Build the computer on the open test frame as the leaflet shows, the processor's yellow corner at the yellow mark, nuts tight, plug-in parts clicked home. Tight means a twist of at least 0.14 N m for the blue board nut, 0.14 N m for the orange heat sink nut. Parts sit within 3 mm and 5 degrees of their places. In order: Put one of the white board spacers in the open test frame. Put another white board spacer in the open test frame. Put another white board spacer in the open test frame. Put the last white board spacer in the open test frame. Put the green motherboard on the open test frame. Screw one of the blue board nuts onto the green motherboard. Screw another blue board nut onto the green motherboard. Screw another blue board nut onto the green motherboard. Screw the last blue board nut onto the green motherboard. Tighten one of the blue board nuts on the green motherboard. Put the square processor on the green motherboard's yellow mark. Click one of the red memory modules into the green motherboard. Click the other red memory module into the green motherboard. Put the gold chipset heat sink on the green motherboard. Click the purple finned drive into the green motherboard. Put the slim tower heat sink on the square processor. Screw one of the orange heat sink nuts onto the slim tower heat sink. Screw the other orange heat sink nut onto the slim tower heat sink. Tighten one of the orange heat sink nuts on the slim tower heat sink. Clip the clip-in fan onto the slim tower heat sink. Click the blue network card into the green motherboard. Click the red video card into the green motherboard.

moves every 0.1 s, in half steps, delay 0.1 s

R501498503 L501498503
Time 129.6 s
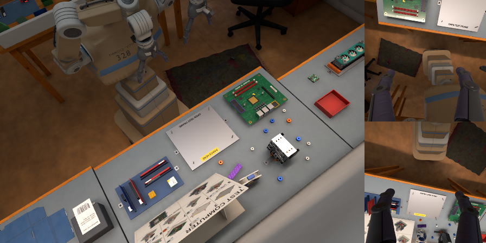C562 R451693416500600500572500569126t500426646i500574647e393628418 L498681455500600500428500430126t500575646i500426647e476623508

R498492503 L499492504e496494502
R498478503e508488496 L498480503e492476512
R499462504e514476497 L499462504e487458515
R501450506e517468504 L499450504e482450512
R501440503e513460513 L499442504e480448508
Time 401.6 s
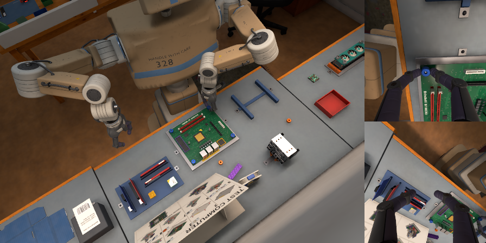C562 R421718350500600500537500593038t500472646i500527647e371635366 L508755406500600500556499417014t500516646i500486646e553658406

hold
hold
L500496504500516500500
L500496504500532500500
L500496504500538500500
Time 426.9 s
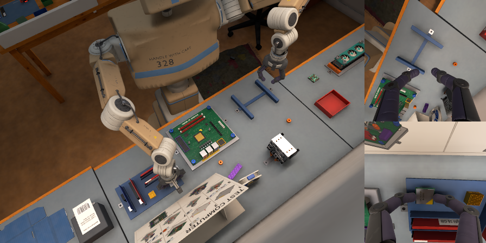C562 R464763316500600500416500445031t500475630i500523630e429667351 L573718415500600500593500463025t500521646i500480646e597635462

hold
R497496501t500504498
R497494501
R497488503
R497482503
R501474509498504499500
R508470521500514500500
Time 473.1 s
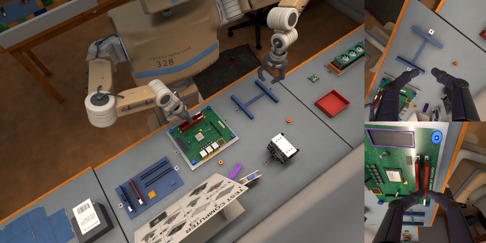C562 R484743386528594519444500583002t500492646i500510646e419657350 L573718415500600500593500463025t500521646i500480646e597635462

R497510501i500495500
R497516501t500506497i500492496
R497520501t500510495i500485493
R497524501t500506497i500492496
R497526501
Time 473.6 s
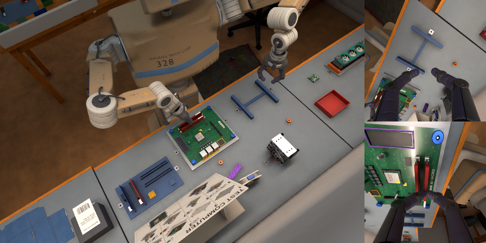C562 R484746386528594519444500583000t500495645i500508646e420659350 L573718415500600500593500463025t500521646i500480646e597635462

R497526503
R495514502
R495504502
R495496502
R495488502
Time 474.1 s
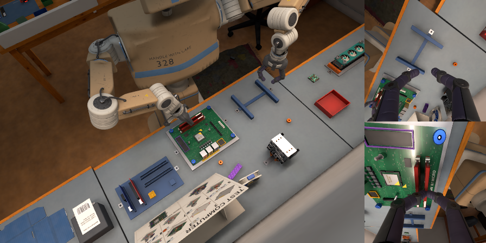C562 R485748385529594519444500583000t500496645i500508646e420661349 L573718415499600500593500463025t500521646i500480646e597635462

R495488502
Rt500506498i500490497
Rt500507497i500489495
Rt500508497i500488495
R497496501
R497490501t500500498i500496497
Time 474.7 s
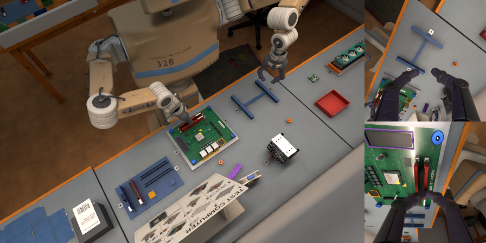C562 R484746386528594519444500583000t500495646i500507646e420660350 L573718415500600500593500463025t500521646i500480646e597635462

R498484499t500486500i500510500
R495478491500510500500t500478500i500519500
R486476481500522500500t500479501i500520501
R476482464500544500500e464484498
R468492447499562502500
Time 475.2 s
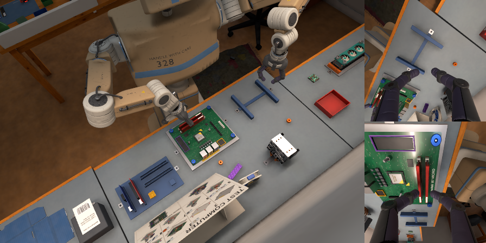C562 R483742383529594517450500587029t500476646i500522646e417657350 L573718415499600500593500463025t500521646i500480646e597635462

R462500436499574502500t500499500
R461504429499580502500
R460504426499584502500
R460504426499586502500e482494501
R463504430501584503500e495494502
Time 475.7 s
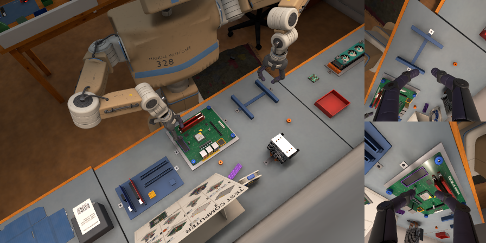C562 R474742365532595495515500599040t500471646i500528646e406656349 L573718415500600500593500463025t500521646i500480646e597635462

R462504427501584503500e499494502
R462504427501584503500
R462504425499586502500
R463504428499582502500
R464504426502582501500
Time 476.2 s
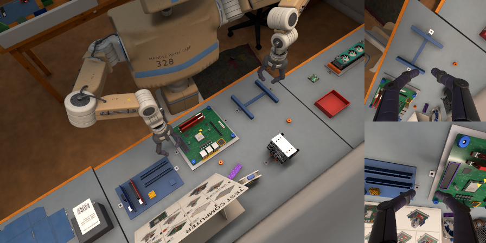C562 R464744345518595476580500560040t500471646i500528646e405655349 L573718415500600500593500463025t500521646i500480646e597634462

R464504426502584501500e517496501
R462504425502584501500e529488504
R462502425500584500500e532496503
R464504426500584500500
R464508426502584501500e543516501
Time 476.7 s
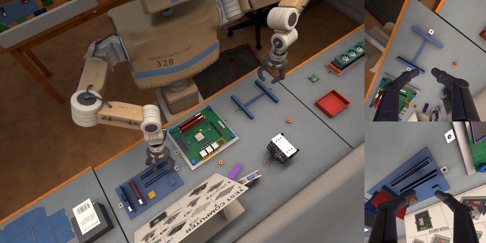C562 R454746325497596473599500488040t500471646i500528646e409654349 L573718415500600500593500463025t500521646i500480646e597634462

R462510425500584500500e551520502
R467514429498578499500e555530504
R468520436499574497500
R478520456499556497500
R485516474498538499500
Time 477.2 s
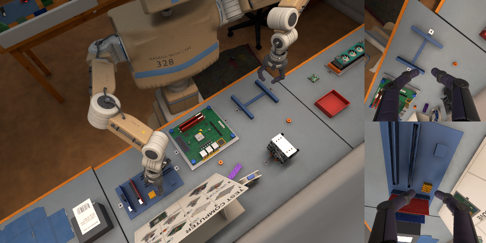C562 R445750306480597483566501424040t500471646i500528646e422661350 L573718415500600500593500463025t500521646i500480646e597635462

R491508490498518499500
hold
hold
hold
R499498502500500500500
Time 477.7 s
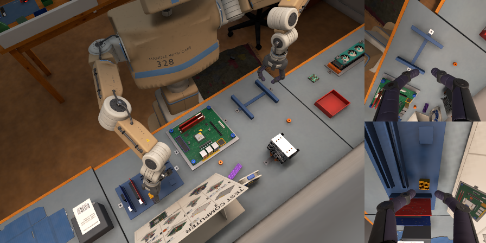C562 R443753302478597487551500414040t500471646i500528646e427666351 L573718415500600500593500463025t500521646i500480646e597635462

hold
hold
hold
hold
R496498505
R495498507
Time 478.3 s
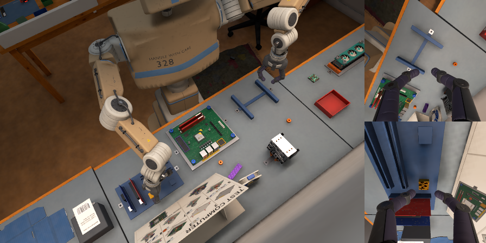C562 R443753302478597487551500414040t500471646i500528646e427666351 L573718415500600500593500463025t500521646i500480646e597635462

hold
R496496505
hold
hold
R496508505
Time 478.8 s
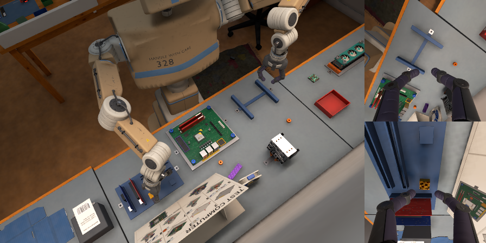C562 R443752303478597487551500414040t500471646i500528646e427666351 L573718415500600500593500463025t500521646i500480646e597635462

R496518505
R496526505
R498530506500498500500
R496522505
R496514505
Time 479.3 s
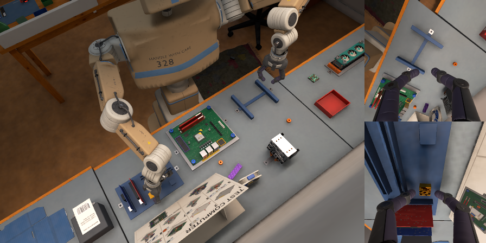C562 R443759303478597487552500415040t500471646i500528646e427669351 L573718415500600500593500463025t500521646i500480646e597635462

R497504503
hold
hold
Rt500505500i500495500
hold
Rt500505500i500495500
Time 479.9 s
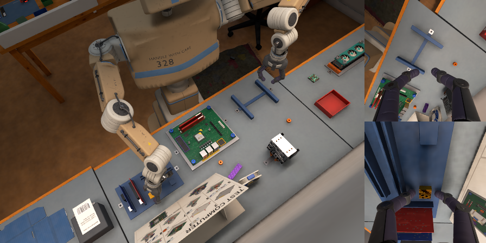C562 R443760303478597487552500415038t500472646i500527646e427671351 L573718415500600500593500463025t500521646i500480646e597635462

Rt500505500i500495500
Rt500505500i500495500
Rt500505500i500495500
Rt500505500i500495500
Rt500505498i500493497
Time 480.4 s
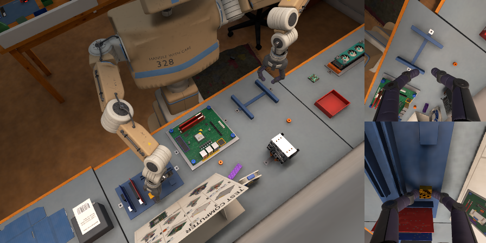C562 R443760303478597487552500415023t500480646i500520647e427671351 L573718415500600500593500463025t500521646i500480646e597635462

Rt500513494i500480491
Rt500521490i500469484
Rt500523489i500467483
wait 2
R497490503
R498482506
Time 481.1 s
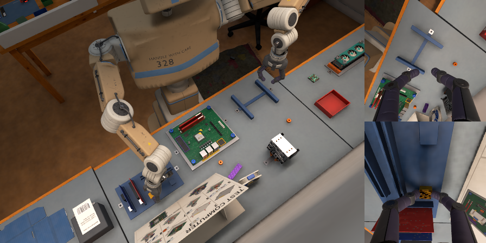C562 R443760303478597487552500415020t500482645i500518646e427671351 L573718415500600500593500463025t500521646i500480646e597635462

R499470508500494500500
R502462516500484500500
R506456533500466500500
R511454546500446500500e450448494
R521456557500430500500e452444499
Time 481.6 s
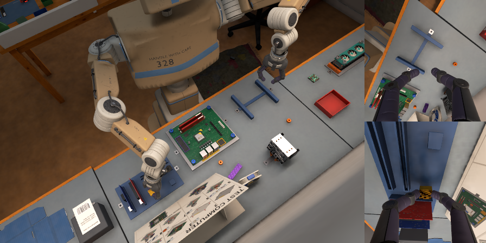C562 R444753306480597484562500422020t500482645i500518646e421664349 L573718415500600500593500463025t500521646i500480646e597635462

R532460562502422501500
R541466561502418501500
R549470558502418501500
R557478555503418499500
R560482547503418499500e506478507
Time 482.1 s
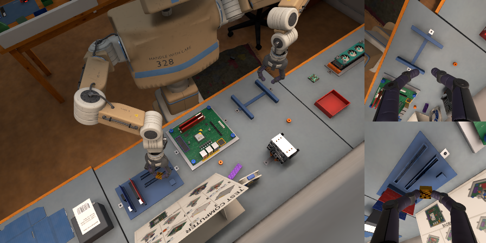C562 R454743321495596474598500481020t500482645i500518646e411652350 L573718415500600500593500463025t500521646i500480646e597635462

R564486545503420499500
R566486544500418500500
R567488542500418500500
R568490540500418500500
R570490539501418498500
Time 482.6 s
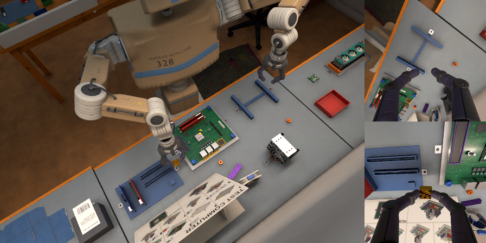C562 R472740332513597478585501553020t500482645i500518646e415647352 L573718415500600500593500463025t500521646i500480646e597635462

R570490539503418499500e535494509
R570490539502416501500e543494512
R569490538500418500500e548496514
R569490538501418498500e554500516
R569490538501418498500e562500522
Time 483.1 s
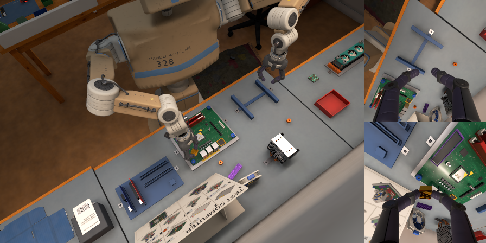C562 R492738343524597494525500597020t500482645i500518646e425646354 L573718415500600500593500463025t500521646i500480646e597635462

R569494538501418498500
R570496539499422497500
R571506541499434497500
R569522542500450500500
R557544540500470500500
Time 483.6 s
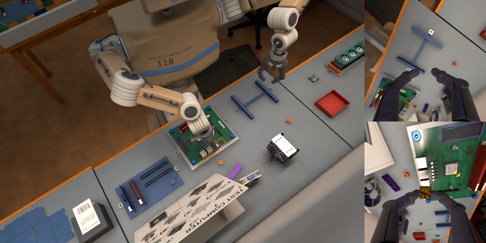C562 R511737353523597511457500590020t500482645i500518646e444648362 L573718415500600500593500463025t500521646i500480646e597634462

R539560532498488499500
R514556517499498497500
R499540508e506542496
R494522504
hold
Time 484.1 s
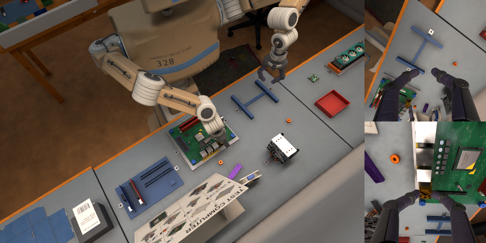C562 R520750360521597515444500583020t500482645i500518646e455659368 L573718415500600500593500463025t500521646i500480646e596634462

hold
hold
hold
hold
R496496498
hold
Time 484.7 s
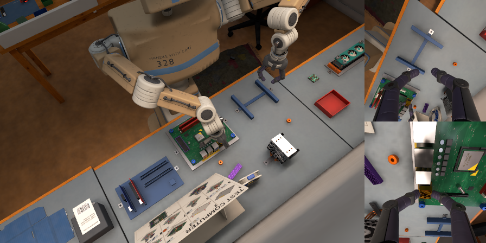C562 R520752360521597514445500583020t500482645i500518646e454661367 L573718415500600500593500463025t500521646i500480646e596634462

hold
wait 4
R497500501
R497506501500498500500
R497512501
R497512501498498499500
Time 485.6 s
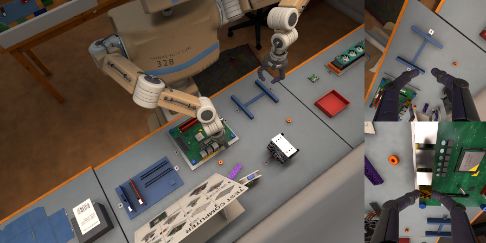C562 R520752359521597515444500583020t500482645i500518646e455661368 L573718415500600500593500463025t500521646i500480646e596634462

R497506503
hold
hold
R497498501
hold
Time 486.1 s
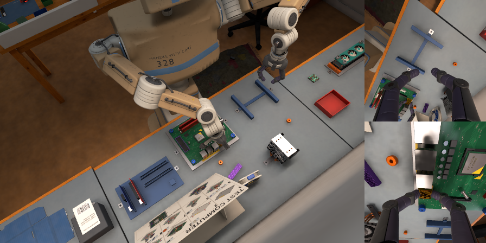C562 R520754359521597514443500582020t500482645i500518646e455663368 L573718415500600500593500463025t500521646i500480646e596634462

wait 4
Rt500512496i500483494
Rt500501500i500499500
Rt500498500i500502500
Rt500497500i500502500
hold
Ri500501500
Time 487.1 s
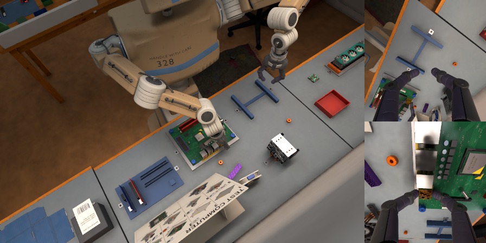C562 R520755359521597514443500582025t500479646i500521646e455663368 L573718415500600500593500463025t500521646i500480646e596634462

R497492503
R497484503
R496478500t500499500
R496476500t500498500i500501500
R497480501
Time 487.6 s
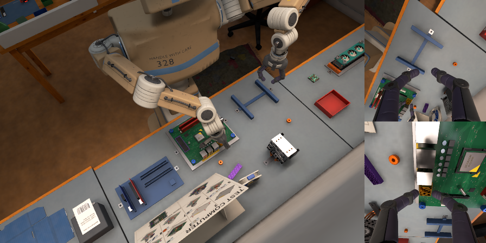C562 R520752359521597514443501582027t500478646i500522646e455661368 L573718415500600500593500463025t500521646i500480646e596634462

hold
hold
hold
R494496504t500504500i500496500
R492496503502500501500
Rt500504500
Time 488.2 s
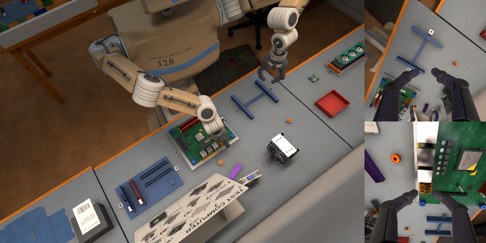C562 R520750360521597514443500582028t500477646i500522646e454660368 L573718415500600500593500463025t500521646i500480646e596634462

Rt500504500i500496500
R497498503t500504500i500496500
Rt500504500i500496500
Rt500504500i500496500
Rt500504500i500496500
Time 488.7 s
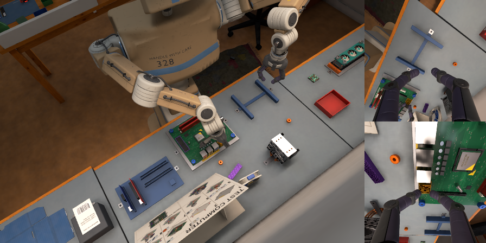C562 R520750360521597515443499582015t500484646i500516646e454660368 L573718415500600500593500463025t500521646i500480646e596634462

Rt500504500i500496500
Rt500504500i500496500
Rt500504500i500496500
R497500503t500504500i500496500
R497506503t500504500i500496500
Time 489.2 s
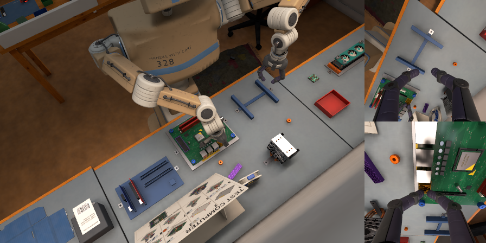C562 R520750360521597515443499582003t500490646i500510646e454660368 L573718415500600500593500463025t500521646i500480646e596634462

R497514503t500504500i500496500
R496516500t500501500i500498500
R495522502t500512494i500481490
R495526502500500500500t500528481i500459470
R495526502t500539467i500448447
